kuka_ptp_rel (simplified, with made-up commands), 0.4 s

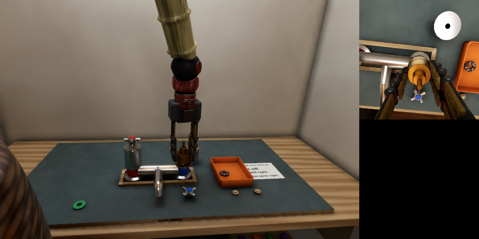R joints 20 43 35 72 0 30 137, 622 -219 100, 0 0 -100, 38 -92 0, 41. Torso joints 417. Base. Camera -3 -287 448, 93 12 -34, 14 -99 3

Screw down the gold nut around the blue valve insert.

PTP_REL {A1 -0.09, A2 0.04, A3 0.00, A4 0.01, A5 -0.68, A6 -0.06, A7 25.14}
GRIP(53.4)
